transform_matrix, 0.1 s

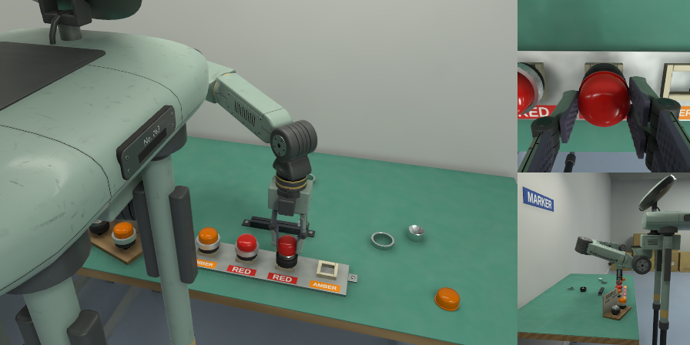R 366 -284 82, 0 0 -100, 0 -100 0, 43. Base. Camera -377 -400 716, 83 20 -52, 24 -97 1
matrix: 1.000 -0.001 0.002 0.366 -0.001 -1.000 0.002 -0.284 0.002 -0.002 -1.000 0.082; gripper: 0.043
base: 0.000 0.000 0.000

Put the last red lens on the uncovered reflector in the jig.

matrix: 1.000 -0.001 0.000 0.366 -0.001 -1.000 0.001 -0.285 0.000 -0.001 -1.000 0.080; gripper: 0.037
